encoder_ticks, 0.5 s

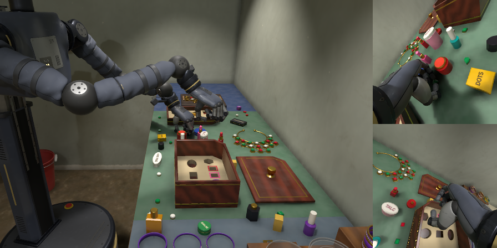R joints 67 2 -58 60 25 -75 48, 710 12 935, 5 1 -100, 100 0 5, 16, tips 17 25 106, 17 68 108, 6 44 74, -10 40 66, -21 39 60. L joints 23 37 -33 97 34 -57 14, 569 216 776, 5 -2 -100, -94 33 -5, 4, tips 17 -32 106, 19 -58 108, 6 -43 74, -10 -40 66, -22 -39 60. Torso joints 685. Base. Camera 803 -834 1290, -19 90 -39, 98 22 2
2811,2071,1388,2736,2332,1194,2595,16,17,25,106,17,68,108,6,44,74,-10,40,66,-21,39,60,2313,2467,1669,3149,2437,1394,2205,4,17,-32,106,19,-58,108,6,-43,74,-10,-40,66,-22,-39,60,685,0,0,2048

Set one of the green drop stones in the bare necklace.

2811,2071,1388,2738,2332,1193,2595,16,17,25,106,17,68,107,6,43,74,-10,40,66,-21,39,59,2312,2475,1677,3168,2434,1377,2221,0,18,-36,104,20,-53,105,6,-43,71,-10,-40,63,-21,-39,57,685,0,0,2048
